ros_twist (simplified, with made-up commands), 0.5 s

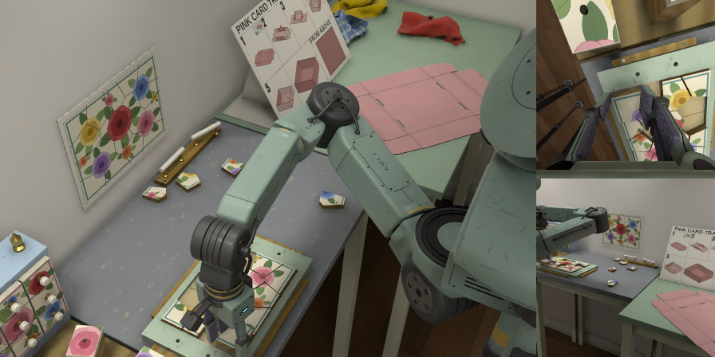R 528 188 55, 0 0 -100, 97 -26 0, 46. Base. Camera 176 680 976, 36 -65 -67, -88 -48 -1

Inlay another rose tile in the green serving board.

twist: {linear: {x: 0.000, y: 0.000, z: -0.009}, angular: {x: -0.01, y: 0.00, z: 0.00}}
gripper: {position: 0.040}
cmd_vel: {linear: {x: 0.000, y: 0.000}, angular: {z: 0.000}}
